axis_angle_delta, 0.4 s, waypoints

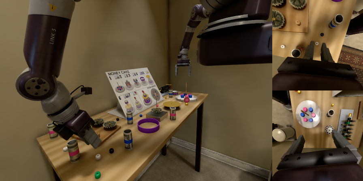R 405 -462 987, -3 24 -97, 99 16 1, 94. L 362 412 874, 4 -44 -90, -99 -11 1, 26. Base. Camera 26 567 1097, 65 -73 -21, -76 -65 -7

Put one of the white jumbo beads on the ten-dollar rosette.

right position: 0.0 0.0 0.0
left position: 0.1 -1.6 -5.5; rotation: 0.72 -0.62 0.32 0.2
base: 0.0 0.0 0.0
